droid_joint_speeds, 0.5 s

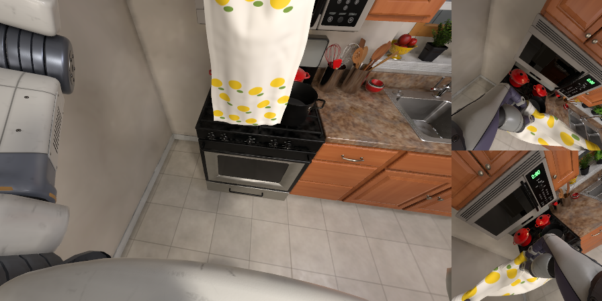R joints 102 23 -35 87 -116 102 -67, 581 -81 1675, 32 84 -45, 82 -48 -32, 0, tips 16 42 125, 23 54 127, 5 50 126, -12 47 122, -27 49 110. L joints 101 27 -33 87 65 -103 110, 583 117 1675, 32 -83 -45, -81 -49 32, 0, tips 15 -37 125, 22 -51 126, 2 -46 125, -12 -47 122, -28 -49 110. Torso joints 924. Base. Head 9 52. Camera 125 11 1629, 62 9 -78, 15 -99 0

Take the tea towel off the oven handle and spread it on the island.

[0.00, 0.00, 0.00, 0.00, 0.00, 0.00, 0.00, 1.00, 0.000, 0.000, 0.000, 0.000, 0.000, 0.000, 0.000, 0.000, 0.000, 0.000, 0.000, 0.000, 0.000, 0.000, 0.000, 0.00, 0.00, 0.00, 0.00, 0.00, 0.00, 0.00, 1.00, 0.000, 0.000, 0.000, 0.000, 0.000, 0.000, 0.000, 0.000, 0.000, 0.000, 0.000, 0.000, 0.000, 0.000, 0.000, 0.000, 0.000, -0.010, 0.025, 0.00, 0.00]
